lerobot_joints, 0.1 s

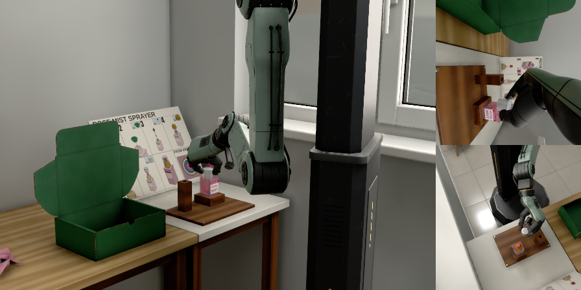R joints 59 -10 114 25 -53 -87, 383 -390 140, 10 -69 -72, 99 12 3, 14, tips 20 32 148, 21 77 150, 8 52 77, -14 50 69. Torso joints 744. Camera -366 1412 669, 36 -91 -22, -93 -37 1
{"j1.pos": 58.7, "j2.pos": -10.2, "j3.pos": 113.8, "j4.pos": 24.9, "j5.pos": -52.6, "j6.pos": -86.6, "grip.pos": 12, "thumb_x.pos": 19.6, "thumb_y.pos": 32.2, "thumb_z.pos": 148.5, "index_x.pos": 20.5, "index_y.pos": 77.3, "index_z.pos": 150.1, "middle_x.pos": 8.5, "middle_y.pos": 52.5, "middle_z.pos": 77.4, "ring_x.pos": -13.8, "ring_y.pos": 50.2, "ring_z.pos": 68.7, "t1.pos": 744.1}

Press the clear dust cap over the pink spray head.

{"j1.pos": 59.7, "j2.pos": -4.9, "j3.pos": 114.7, "j4.pos": 23.9, "j5.pos": -58.7, "j6.pos": -84.4, "grip.pos": 0, "thumb_x.pos": 20.4, "thumb_y.pos": 40.1, "thumb_z.pos": 146.8, "index_x.pos": 21.5, "index_y.pos": 69.3, "index_z.pos": 148.2, "middle_x.pos": 8.5, "middle_y.pos": 54.5, "middle_z.pos": 75.4, "ring_x.pos": -13.8, "ring_y.pos": 52.2, "ring_z.pos": 67.7, "t1.pos": 744.1}
